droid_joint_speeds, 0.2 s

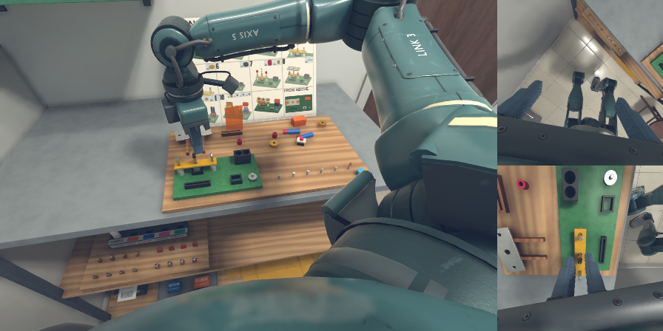R joints 111 46 -111 104 -77 81 -20, 457 -212 114, 0 0 -100, -96 28 0, 16. L joints 147 40 -114 101 133 -98 55, 376 179 340, 0 0 -100, 0 -100 0, 110. Torso joints 333. Base. Head -40 46. Camera 91 -52 442, 53 -45 -72, -65 -76 0

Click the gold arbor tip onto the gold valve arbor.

[0.14, 0.46, -0.02, 0.36, -0.05, 0.13, -0.04, 0.86, 0.00, 0.00, 0.00, 0.00, 0.00, 0.00, 0.00, 0.00, 0.000, 0.000, 0.000, 0.00, 0.00, 0.00]
